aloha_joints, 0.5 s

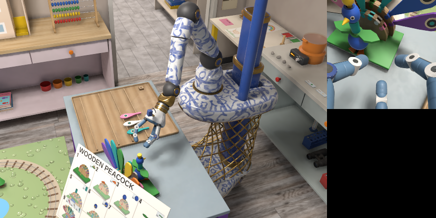R joints -18 27 20 127 17 -25 94, 517 317 118, 65 43 -63, 28 -90 -33, 44, tips 0 -30 147, 26 15 146, -26 15 147. Torso joints 481. Base. Camera 835 1339 1140, -29 -73 -62, -94 35 2
[-0.320, 0.480, 0.340, 2.211, 0.297, -0.442, 1.646, 0.31, 0.000, -0.030, 0.147, 0.026, 0.015, 0.146, -0.026, 0.015, 0.147, 0.481, 0.000, 0.000, 0.000]

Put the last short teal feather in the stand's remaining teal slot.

[-0.280, 0.510, 0.073, 1.931, 0.061, 0.467, 1.592, 0.31, 0.000, -0.030, 0.147, 0.026, 0.015, 0.146, -0.025, 0.015, 0.147, 0.481, 0.000, 0.000, 0.000]
